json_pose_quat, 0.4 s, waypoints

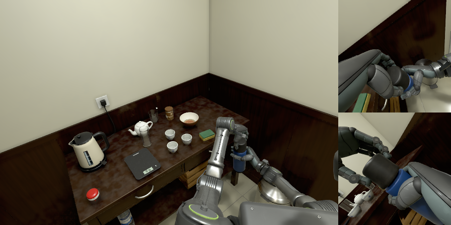R 803 108 17, 18 98 -7, 98 -17 13, 32, tips 18 31 146, 25 84 148, 5 77 146, -15 83 145, -33 93 129. L 789 74 106, 5 -9 -99, -81 58 -9, 65, tips 17 -16 148, 25 -99 149, 5 -99 149, -15 -91 145, -33 -93 130. Camera -99 237 904, 81 23 -54, 20 -97 -11
{"right": {"position": [0.803, 0.108, 0.017], "rotation": [0.404, -0.530, -0.504, -0.549], "gripper": 0.032, "thumb": [0.018, 0.031, 0.146], "index": [0.025, 0.084, 0.148], "middle": [0.005, 0.077, 0.146], "ring": [-0.015, 0.083, 0.145], "little": [-0.033, 0.093, 0.129]}, "left": {"position": [0.789, 0.074, 0.106], "rotation": [0.000, -0.455, 0.889, -0.051], "gripper": 0.065, "thumb": [0.017, -0.016, 0.148], "index": [0.025, -0.099, 0.149], "middle": [0.005, -0.099, 0.149], "ring": [-0.015, -0.091, 0.145], "little": [-0.033, -0.093, 0.130]}}

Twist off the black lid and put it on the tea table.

{"right": {"position": [0.804, 0.108, 0.017], "rotation": [0.401, -0.532, -0.506, -0.548], "gripper": 0.017, "thumb": [0.018, 0.058, 0.139], "index": [0.025, 0.071, 0.146], "ring": [-0.015, 0.084, 0.145], "little": [-0.033, 0.089, 0.129]}, "left": {"position": [0.792, 0.072, 0.107], "rotation": [-0.020, -0.782, 0.621, -0.047], "gripper": 0.051, "thumb": [0.022, -0.054, 0.139], "index": [0.024, -0.074, 0.145], "middle": [0.005, -0.084, 0.146]}}
